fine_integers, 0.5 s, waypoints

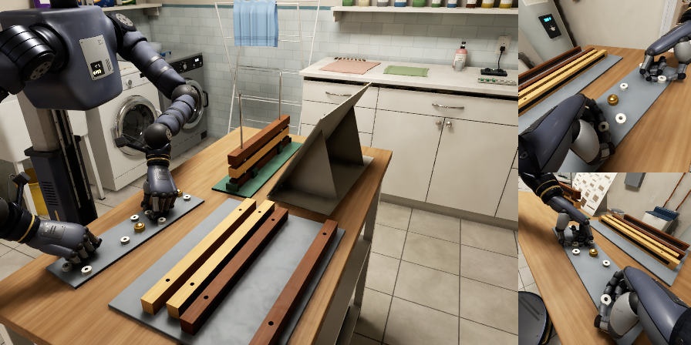R 266 -445 5, -8 38 -92, 97 22 0, 8, tips 17 29 106, 18 61 108, 6 43 74, -10 40 66, -21 39 60. L 355 -287 5, -28 -27 -92, -69 73 0, 8, tips 18 -30 107, 18 -61 108, 6 -44 74, -10 -41 66, -21 -39 59. Base. Camera 785 -1032 550, -15 88 -46, 99 17 -1
26609,-44457,470,-17471,-21964,-3602,795,1740,2904,10636,1796,6062,10837,643,4337,7445,-978,4016,6640,-2143,3905,5984,35470,-28701,488,10194,-25693,2072,768,1771,-2954,10687,1824,-6076,10836,644,-4368,7435,-1008,-4053,6594,-2123,-3944,5925,0,0,0

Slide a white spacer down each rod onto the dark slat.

26613,-44500,497,-17469,-21961,-3604,0,1762,3658,10339,2001,5199,10441,649,4345,6874,-972,4009,6064,-2039,4010,5513,35487,-28738,550,10196,-25693,2068,0,1762,-3765,10300,1948,-5198,10366,647,-4377,6961,-1006,-4054,6128,-2028,-3945,5608,0,-3,-2
